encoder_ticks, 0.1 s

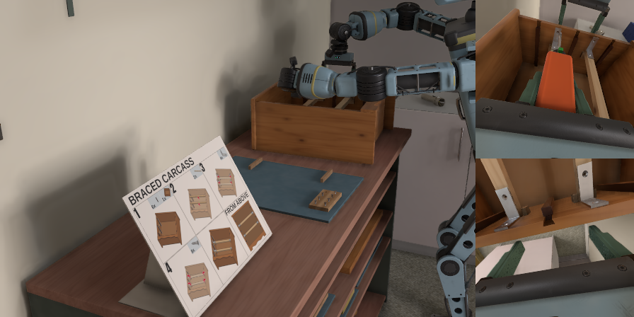R joints 126 34 -112 80 -74 80 -43, 569 -233 177, 0 1 -100, 100 -9 0, 110. L joints 101 14 -83 37 -33 73 -87, 650 29 201, -7 -91 -41, -100 8 -1, 42. Torso joints 465. Base. Camera 171 2102 750, 32 -88 -36, -94 -33 -2
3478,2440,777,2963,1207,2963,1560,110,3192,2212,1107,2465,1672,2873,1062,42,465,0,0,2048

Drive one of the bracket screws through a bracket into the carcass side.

3478,2440,777,2964,1207,2963,1561,110,3177,2153,1109,2391,1665,2876,1036,32,465,0,0,2048
